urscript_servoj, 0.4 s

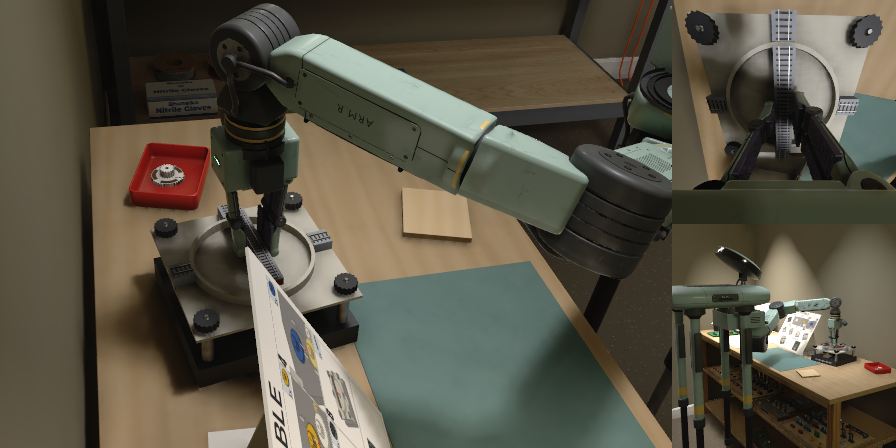R joints -46 110 83 89 69 97 34, 758 -17 118, 0 -1 -100, -98 -18 0, 21. Torso joints 579. Base. Camera 880 662 703, -24 -74 -63, -96 25 7
servoj([-0.7981, 1.9267, 1.4459, 1.5508, 1.2096, 1.6896, 0.5867])
rq_move(210)
set_torso([0.579])
set_base([0.000, 0.000, 0.0000])

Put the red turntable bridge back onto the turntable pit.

servoj([-0.7995, 1.9200, 1.4504, 1.5541, 1.2157, 1.6850, 0.5966])
rq_move(254)
